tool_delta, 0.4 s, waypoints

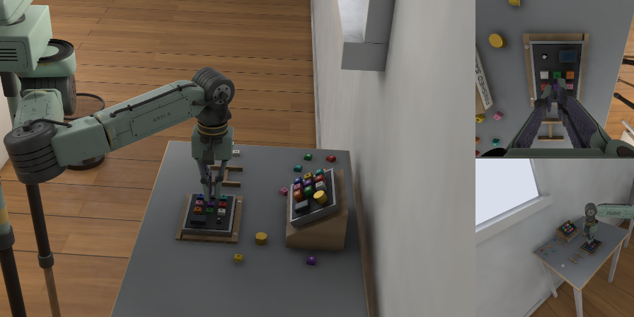R -39 824 1220, 0 100 1, -100 0 9, 7. Base. Camera 1694, 1 52 85, 100 -2 0

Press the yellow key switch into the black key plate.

R648431513500500518519 B500500500
